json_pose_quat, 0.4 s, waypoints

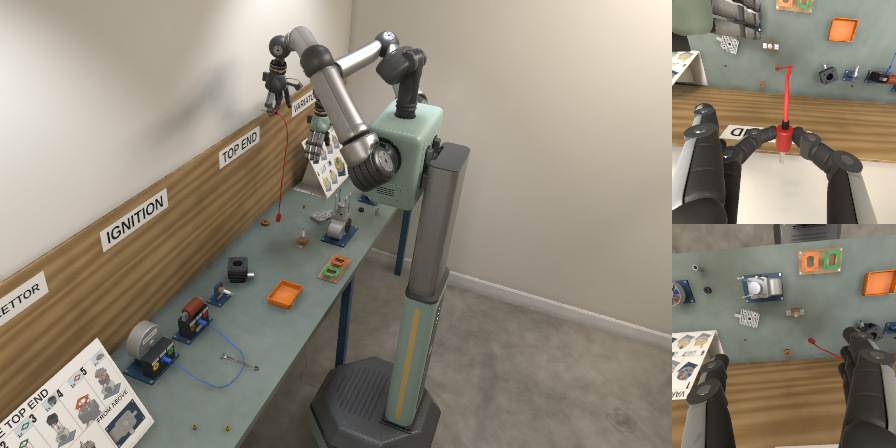R 430 -226 426, 0 0 -100, 0 100 0, 126, tips 0 -75 145, 23 74 147, 0 74 147, -23 74 147. L 559 -82 607, 10 -1 -99, -1 100 -1, 12, tips 0 16 144, 23 -84 143, 0 -13 145, -23 -77 145. Base. Camera -345 1625 1362, 29 -79 -54, -92 -39 7
{"right": {"position": [0.430, -0.226, 0.426], "rotation": [0.001, 0.000, -1.000, -0.001], "gripper": 0.126, "thumb": [0.000, -0.075, 0.145], "index": [0.023, 0.074, 0.147], "middle": [0.000, 0.074, 0.147], "ring": [-0.023, 0.074, 0.147]}, "left": {"position": [0.559, -0.082, 0.607], "rotation": [0.052, -0.003, 0.999, -0.007], "gripper": 0.012, "thumb": [0.000, 0.016, 0.144], "index": [0.023, -0.084, 0.143], "middle": [0.000, -0.013, 0.145], "ring": [-0.023, -0.077, 0.145]}, "base": [0.000, 0.000, 0.000]}

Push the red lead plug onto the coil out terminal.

{"right": {"rotation": [0.001, 0.000, -1.000, 0.000]}, "left": {"position": [0.557, -0.073, 0.606], "gripper": 0.000, "thumb": [0.000, -0.022, 0.117], "index": [0.023, -0.089, 0.140], "middle": [0.000, 0.039, 0.100]}}
